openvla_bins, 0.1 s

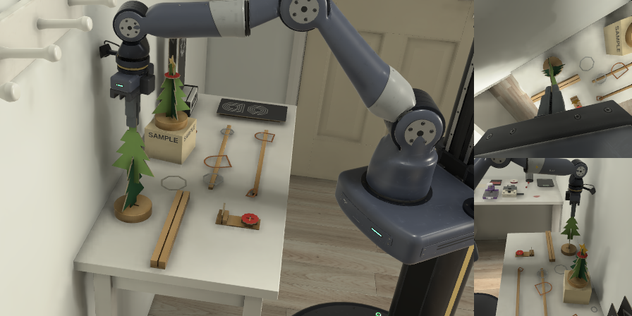R -228 -82 1304, -9 85 52, 33 -47 82, 2. Base. Camera 867, 8 -85 -52

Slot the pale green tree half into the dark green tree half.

128 130 129 128 128 128 0 128 128 128
